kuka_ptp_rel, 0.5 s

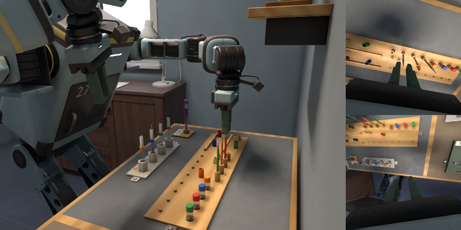R joints 120 72 -63 129 -64 99 -132, 357 -278 283, 0 25 -97, 24 -94 -24, 26. L joints 118 8 -91 70 90 -89 62, 574 11 130, 0 0 -100, 0 -100 0, 16. Torso joints 384. Base. Camera 742 -757 414, -39 87 -30, 92 40 -2

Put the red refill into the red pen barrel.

L: PTP_REL {A1 -0.51, A2 -0.01, A3 -0.17, A4 -0.07, A5 -0.37, A6 0.36, A7 -0.06}
L: GRIP(0.0)
